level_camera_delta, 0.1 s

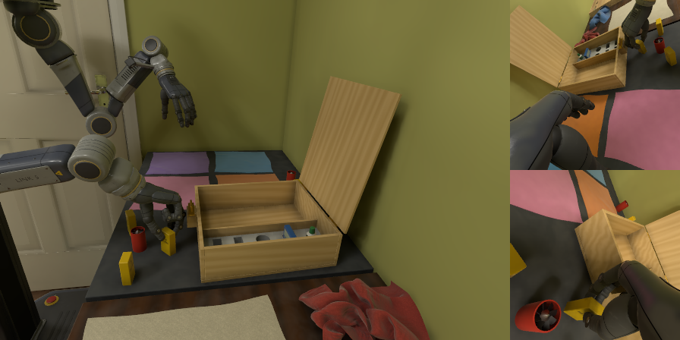R -184 414 560, 20 97 -16, 65 0 76, 13, tips 15 33 124, 24 60 126, 6 62 125, -10 40 62, -21 39 56. L -253 246 938, 0 100 0, -72 0 70, 96, tips 15 12 123, 21 -106 124, 4 -106 125, -13 -107 122, -28 -104 102. Base. Camera 469, 2 40 92, 100 -5 0

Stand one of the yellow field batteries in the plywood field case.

R500500500500500500487t501514495i499493497m500493497r500500496l500500499 L500500500 B500500500
